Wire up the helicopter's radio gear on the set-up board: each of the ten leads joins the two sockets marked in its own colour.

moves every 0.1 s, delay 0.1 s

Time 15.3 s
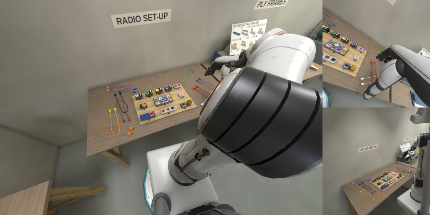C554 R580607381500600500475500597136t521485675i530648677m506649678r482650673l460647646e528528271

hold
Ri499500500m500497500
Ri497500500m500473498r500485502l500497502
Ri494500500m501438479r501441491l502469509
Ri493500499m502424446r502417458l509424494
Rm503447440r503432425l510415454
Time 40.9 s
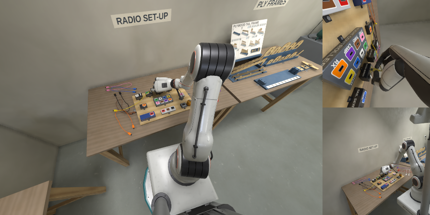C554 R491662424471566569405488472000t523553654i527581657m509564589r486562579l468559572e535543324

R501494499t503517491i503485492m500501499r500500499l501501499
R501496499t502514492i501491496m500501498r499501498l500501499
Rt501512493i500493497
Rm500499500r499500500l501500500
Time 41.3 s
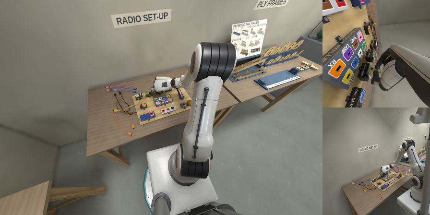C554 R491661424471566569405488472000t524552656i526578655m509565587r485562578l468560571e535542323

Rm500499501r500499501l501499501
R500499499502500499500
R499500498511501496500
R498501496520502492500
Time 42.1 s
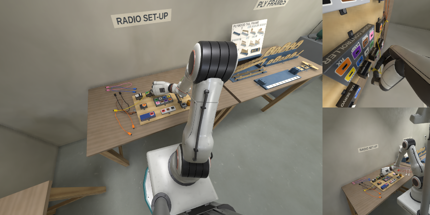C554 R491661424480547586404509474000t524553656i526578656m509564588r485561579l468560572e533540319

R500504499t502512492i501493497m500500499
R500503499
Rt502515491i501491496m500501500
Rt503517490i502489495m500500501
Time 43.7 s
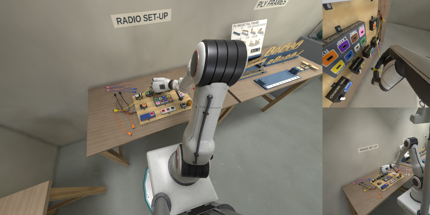C554 R491651424480546587404509473000t523553655i526580657m509564589r486562579l468560572e533536312

R500498499
R500489499502500500500l501499501
R500476499504500500500
R500461498507500500500
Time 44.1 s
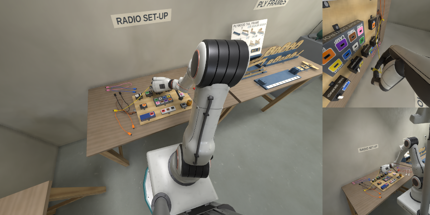C554 R491646424480543588404510474000t524552655i526580657m509564590r486561580l469559573e532535308

R500450498510500499500
R500445499511499499500
R498445498511499500500m500499501r500500501
R495446496511499500500t501506497i501496499r499500500
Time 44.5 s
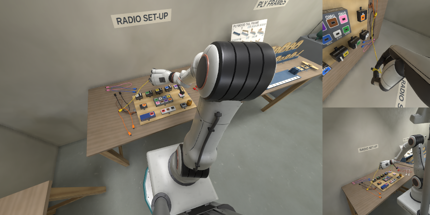C554 R491623424480529593404515475000t524552655i526580657m509564590r486561581l469558573e532530293

R490446493511498500500t501507496i501495498m500500499r500500499
R484449490511496500500t501508496l500501499
R479452487510495500500i501494497r500501499
R474455484510494500500t502509495i501493497
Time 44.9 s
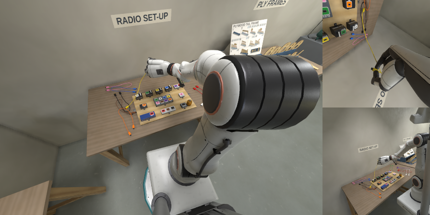C554 R484600420475515596406519473000t523553655i526580657m509564589r486561580l468559572e531528278

R470458481509493501500
R468462480508492501500r500500499
R466463479508491501500
R464465480509490501500
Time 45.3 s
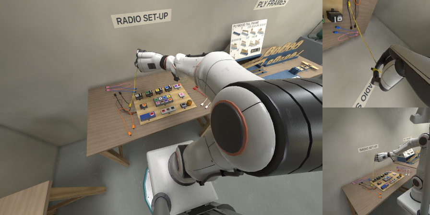C554 R469581411465503594409523465000t524552655i526579656m509564589r486561579l468559572e532528267

R464466482509488501500
R463467483509487501500
R463467483509487501500
R463466482509488501500
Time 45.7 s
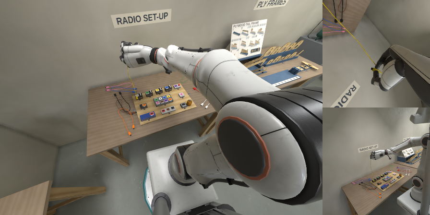C554 R453568403451492587415527455000t524552655i526579656m509564589r486561579l468559572e533529265

R464465482508489501500
R464465480508489502500t502509496i502492496
R464465479507490503500
R465465478506491503500
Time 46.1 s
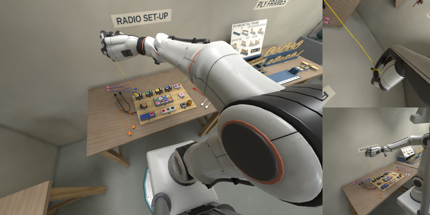C554 R434550393438480576423531445000t524552655i527579656m509564589r486561579l468559572e534529266

R466465478505492503500
R468466478505493504500
R471469479504494504500
R477474482503495503500
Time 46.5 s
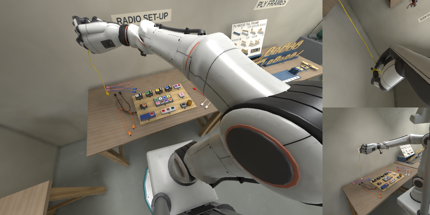C554 R421537384433473569426532440000t524552655i527579656m509564589r486561579l468559572e535529266

R485482487501496503500
R493490493
Rt501509496
R501499500501499500500t501506497i500496498m500500499
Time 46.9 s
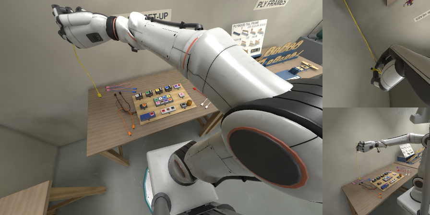C554 R415530379431470565428530438000t524552655i527579656m509564589r486561579l468559572e536528267

Rt501505498i500497499m500501500
Rm500500501r500500501l501500501
Rl501499501
Rm500499502r500499501
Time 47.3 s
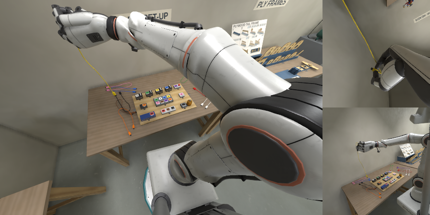C554 R415530379430469565428531437000t524552656i526579656m509564590r486561580l469559573e536528267

hold
hold
hold
hold
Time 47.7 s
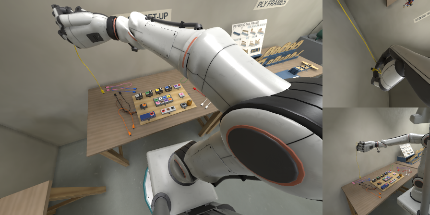C554 R415530379430469565428531437000t524552656i526579656m509563591r486560581l469558573e536528267

hold
hold
hold
hold
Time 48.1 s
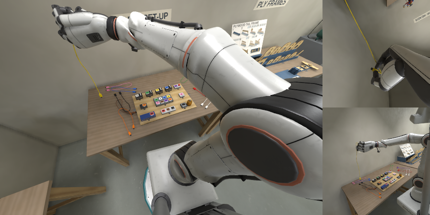C554 R415530379430469565428531437000t524552656i526579656m509563591r486560581l469558573e536528267

hold
hold
hold
hold
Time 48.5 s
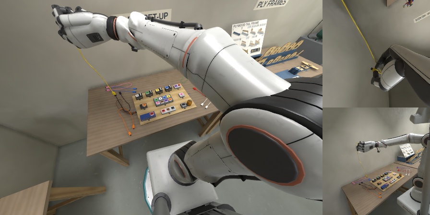C554 R415530379430469565428531437000t524552656i526579656m509563591r486560581l469558573e536528267

hold
hold
hold
hold
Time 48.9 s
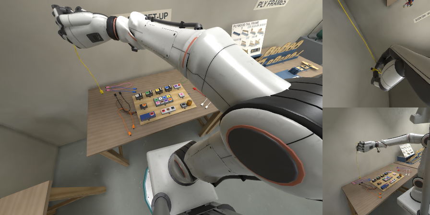C554 R415530379430469565428531437000t524552656i526579656m509563591r486560581l469558573e536528267

hold
hold
hold
hold
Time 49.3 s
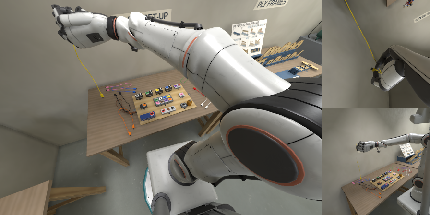C554 R415530379430469565428531437000t524552656i526579656m509563591r486560581l469558573e536528267

hold
hold
hold
hold
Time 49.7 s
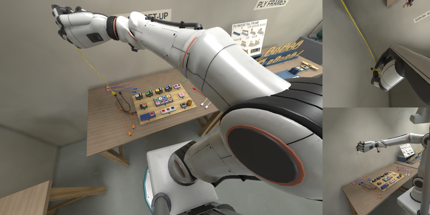C554 R415530379430469565428531437000t524552656i526579656m509563591r486560581l469558573e536528267

hold
hold
hold
hold
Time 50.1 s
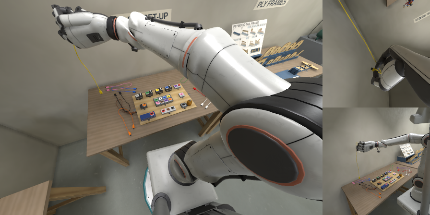C554 R415530379430469565428531437000t524552656i526579656m509563591r486560581l469558573e536528267

hold
hold
hold
hold
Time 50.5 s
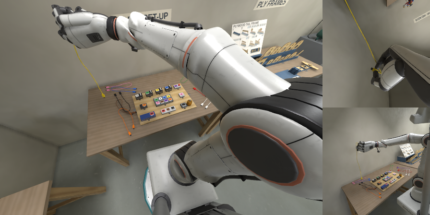C554 R415530379430469565428531437000t524552656i526579656m509563591r486560581l469558573e536528267

hold
hold
hold
hold
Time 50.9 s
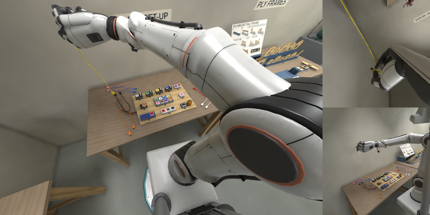C554 R415530379430469565428531437000t524552656i526579656m509563591r486560581l469558573e536528267

hold
hold
hold
hold
